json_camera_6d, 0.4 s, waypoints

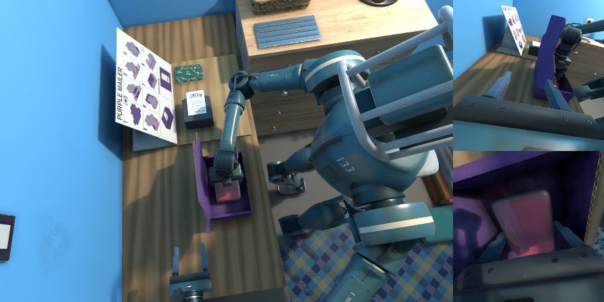R 0 122 1027, 3 43 90, 99 -13 3, 96. L -114 303 803, -12 -80 59, 99 -15 1, 70. Base. Camera 1822, -5 -35 -94
{"right": {"position": [0.000, 0.122, 1.027], "rotation": [-0.126, -0.893, 0.432, 0.992, -0.126, 0.029], "gripper": 0.096}, "left": {"position": [-0.114, 0.303, 0.803], "rotation": [-0.081, -0.582, -0.809, 0.989, -0.148, 0.007], "gripper": 0.070}, "base": [0.000, 0.000, 0.000]}

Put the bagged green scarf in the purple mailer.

{"right": {"position": [0.000, 0.123, 1.028], "rotation": [-0.126, -0.893, 0.432, 0.992, -0.126, 0.028], "gripper": 0.110}, "left": {"position": [-0.114, 0.303, 0.803], "rotation": [-0.081, -0.582, -0.809, 0.989, -0.148, 0.007], "gripper": 0.070}, "base": [0.000, 0.000, 0.000]}
